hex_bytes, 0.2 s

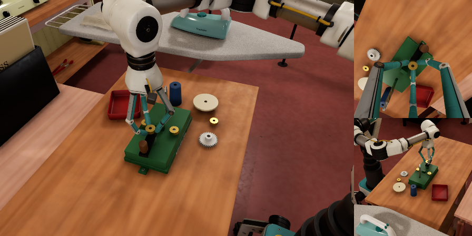R -77 490 458, 0 100 0, -98 0 22, 21, tips 0 -17 199, 15 9 199, -14 9 199. Camera 598, -1 70 71, 100 1 0

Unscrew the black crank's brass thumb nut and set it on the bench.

80D8067EB80180280DF698007B181D85584882D7AC838825
